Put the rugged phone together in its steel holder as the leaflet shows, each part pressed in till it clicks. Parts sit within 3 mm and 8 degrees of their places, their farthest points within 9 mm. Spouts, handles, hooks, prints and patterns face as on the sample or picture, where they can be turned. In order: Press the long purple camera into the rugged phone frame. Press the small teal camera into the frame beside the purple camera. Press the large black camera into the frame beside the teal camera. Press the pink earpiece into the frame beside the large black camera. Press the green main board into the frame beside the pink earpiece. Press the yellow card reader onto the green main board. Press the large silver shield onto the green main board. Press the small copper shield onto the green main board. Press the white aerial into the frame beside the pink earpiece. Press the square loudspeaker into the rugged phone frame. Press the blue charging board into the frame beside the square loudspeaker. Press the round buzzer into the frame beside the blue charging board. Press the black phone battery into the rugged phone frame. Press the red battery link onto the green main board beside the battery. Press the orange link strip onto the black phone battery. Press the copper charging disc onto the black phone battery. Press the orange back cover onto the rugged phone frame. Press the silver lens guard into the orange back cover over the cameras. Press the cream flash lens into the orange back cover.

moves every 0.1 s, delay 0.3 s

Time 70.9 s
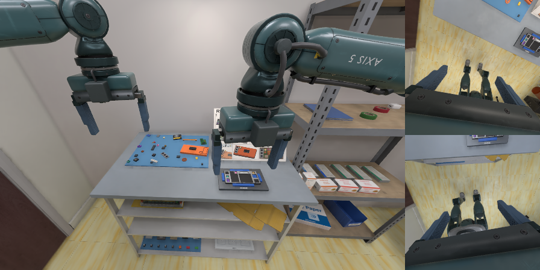C531 R520553306500600500599500515110e594510300 L448542328500600501599499515110e397499275 E492532

B503521456
B503524451
B503526446
B503529442
B504531437
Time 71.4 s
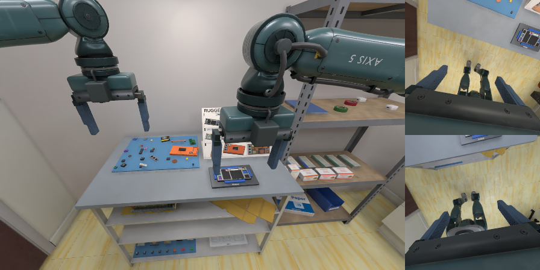C531 R520553306500600500599500515110e594510298 L448542328500600501599500515110e397499276 E492532

B505533432
B505534428
B505536424
B505537423
B506539421
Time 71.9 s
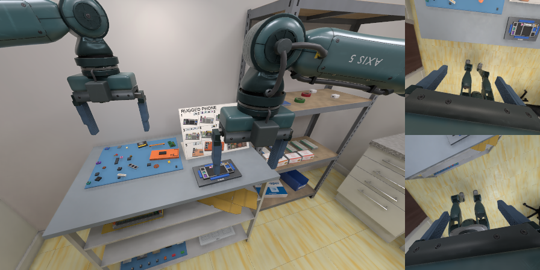C531 R520553306500600500599500515110e594510298 L448542328500600501599499515110e397499277 E492532

B506540418
B506540416
B506540416
B506541416
B506541416
